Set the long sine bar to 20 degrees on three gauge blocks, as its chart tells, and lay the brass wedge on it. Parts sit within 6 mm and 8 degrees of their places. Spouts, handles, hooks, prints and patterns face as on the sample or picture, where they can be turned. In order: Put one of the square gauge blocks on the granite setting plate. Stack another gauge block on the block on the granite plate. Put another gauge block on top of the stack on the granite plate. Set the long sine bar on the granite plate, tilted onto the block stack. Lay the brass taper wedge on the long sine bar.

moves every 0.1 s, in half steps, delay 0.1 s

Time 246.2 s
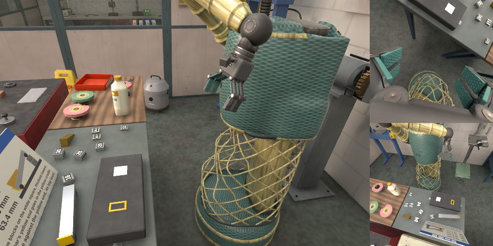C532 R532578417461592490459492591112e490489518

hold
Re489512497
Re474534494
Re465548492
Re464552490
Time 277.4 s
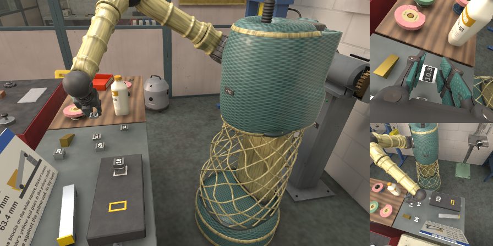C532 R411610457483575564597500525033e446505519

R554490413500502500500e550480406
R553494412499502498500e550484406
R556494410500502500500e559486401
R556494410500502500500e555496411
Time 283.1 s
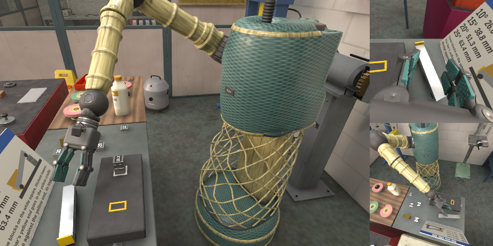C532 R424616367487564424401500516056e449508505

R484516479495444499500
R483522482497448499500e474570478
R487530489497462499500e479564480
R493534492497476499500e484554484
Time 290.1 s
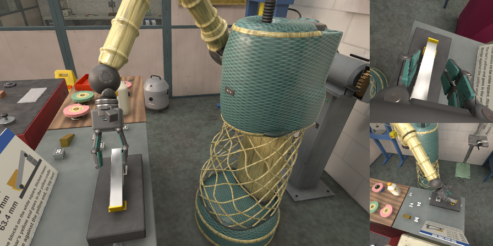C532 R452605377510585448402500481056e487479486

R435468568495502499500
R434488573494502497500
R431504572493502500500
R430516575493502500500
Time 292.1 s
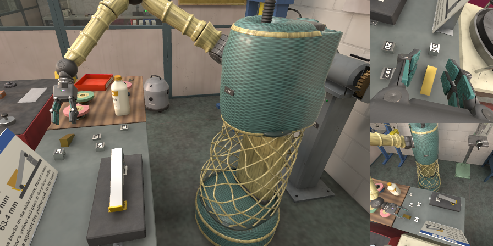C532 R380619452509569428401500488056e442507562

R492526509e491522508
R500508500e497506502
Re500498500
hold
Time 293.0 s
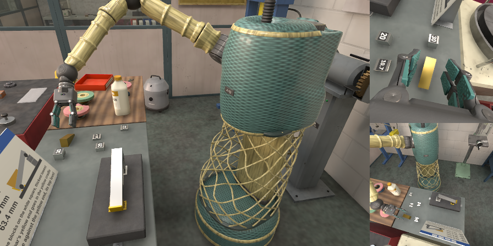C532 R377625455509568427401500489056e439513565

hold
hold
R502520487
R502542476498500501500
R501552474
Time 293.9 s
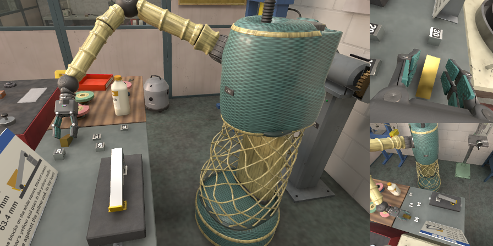C532 R377636451509568427401500488056e435522561

hold
hold
R500498500500502500460
R500500500500500500460
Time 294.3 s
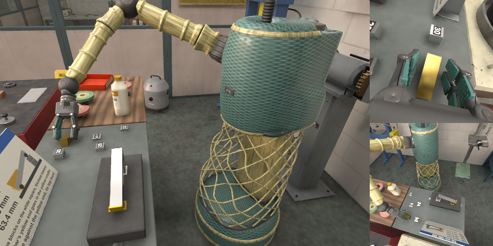C532 R377638450508568427401500489056e434523561

R500500500500500500460
R502500499500500500467
hold
hold
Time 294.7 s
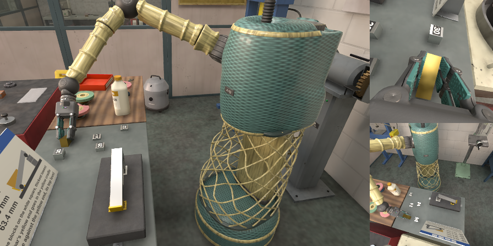C532 R377638450508568427401500489030e434523561

R502474499
R502446496
R506414490
R514396485501500502500
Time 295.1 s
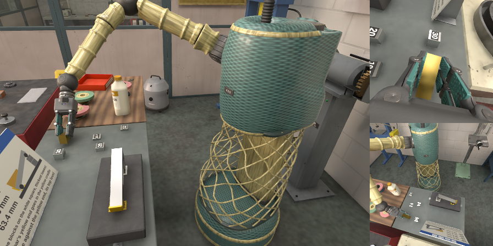C532 R377634450508568427401500489030e436519561

R525396472503500501500
R536406458504498500500
R548424442505498501500
R556440433508498502500
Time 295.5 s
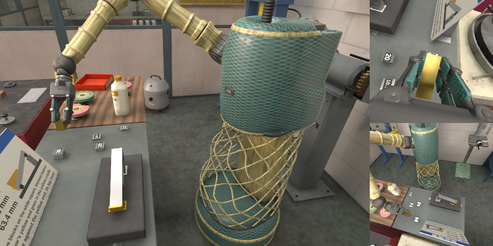C532 R384612443508570429401500489030e444503557

R564460426507498500500
R564472424507498500500
R566484423507498500500
R566488423508498502500e528474428
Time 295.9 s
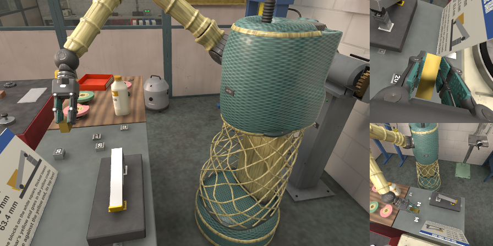C532 R397605427509574433401500487030e452491543

R570494421508498502500e530476425
R570494421507498500500
R567492420507498500500
R568492422508498502500
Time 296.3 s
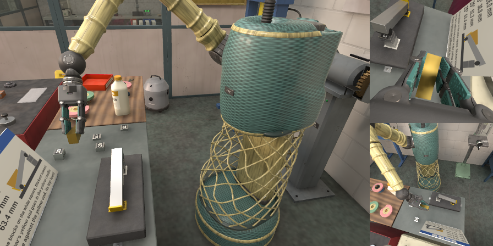C532 R412604410509578438401500486030e459486526

R568490422508498502500
R568492422507498500500
R568492422507498500500
R568494422508498502500
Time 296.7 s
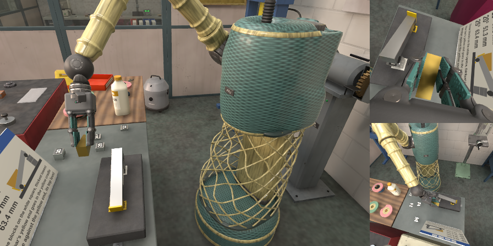C532 R426604395509582443401500485030e470481507

R568494422508498502500
R570494421508498502500e561498418
R568496422508498502500
R567502424507498500500
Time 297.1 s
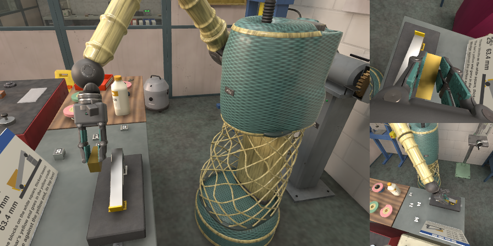C532 R441603378508585448401500483030e483480488

R563510429507498500500
R555518436505498501500e538522439
R538526457504498502500e507526464
R519530480e490522483
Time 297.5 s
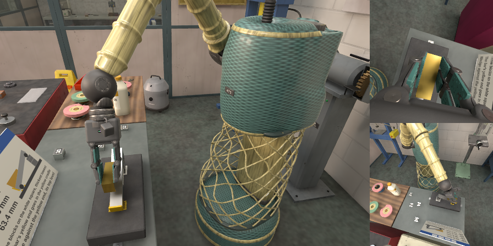C532 R456607361508588454402500481030e496483472

R506518494500500500500e491514492
hold
hold
hold
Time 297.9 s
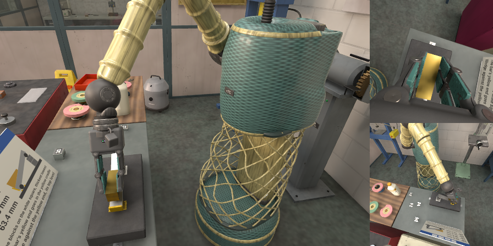C532 R457612359508589455402500481030e494487470

hold
hold
R499494503
hold
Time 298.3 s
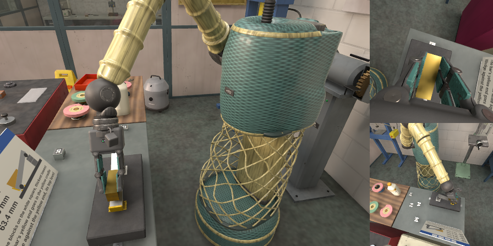C532 R457611359508589455402500481030e494486470

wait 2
R501496502
hold
R502502503
R505518501502500499500
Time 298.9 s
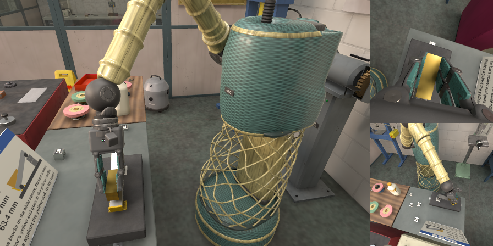C532 R457611359508589455402499481030e494486470

R505526501
R504526502
R502516503
R502506503
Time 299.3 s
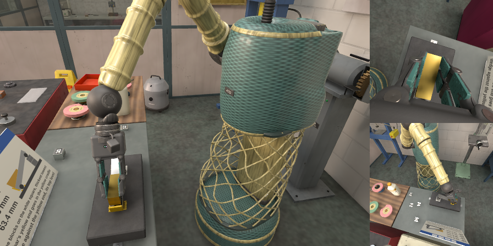C532 R457617360509589455402500481030e493489468

R502502499500500500522
R502502499
hold
hold
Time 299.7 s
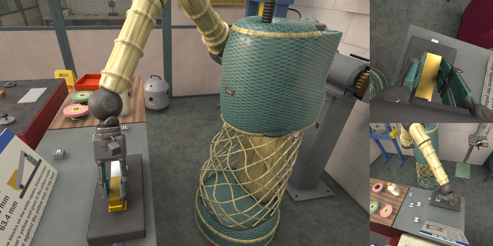C532 R458618359509589455402500481042e492490468

hold
hold
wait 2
R500472500
R501444502
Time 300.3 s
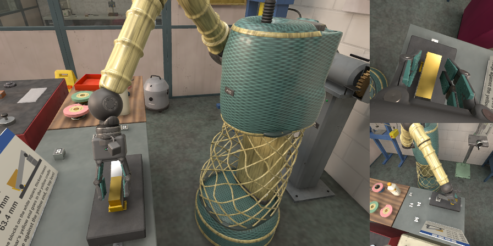C532 R458618360509589455402500481052e492490468

R510422517497500499500
R520416535497500499518
R529426557495500499500
R540440574494498497540
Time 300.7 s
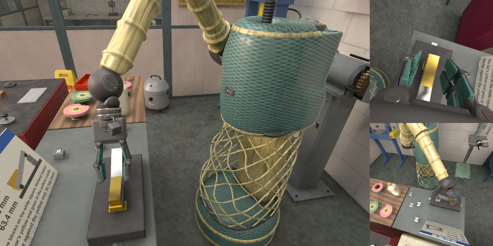C532 R459603363509588454402500482052e498480475

R545452582492498498529
R546464584492500498523
R542476573494500497500
R532484555496500498500
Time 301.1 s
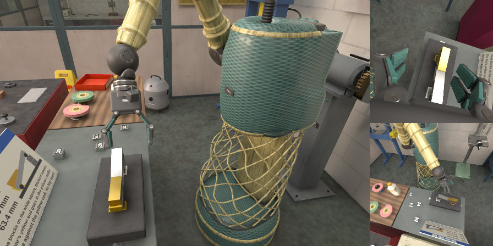C532 R468593381509585448402500481104e498467495

R517492529
Re492498514
hold
hold
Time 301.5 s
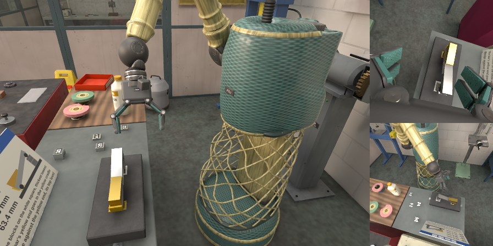C532 R473590388510584447402500481112e497463504

hold
hold
hold
hold
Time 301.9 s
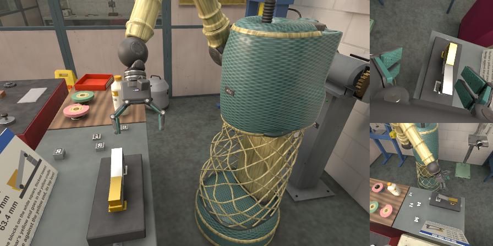C532 R473590388510584447402500481112e497463504

hold
hold
hold
hold
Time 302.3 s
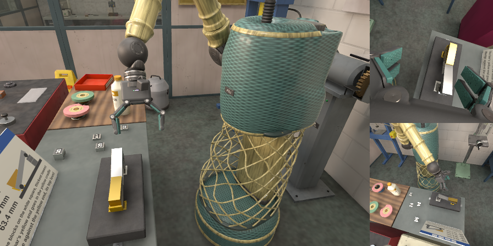C532 R473590388510584447402500481112e497463504

hold
hold
hold
hold
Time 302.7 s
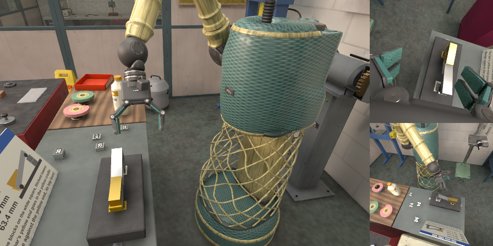C532 R473590388510584447402500481112e497463504

done
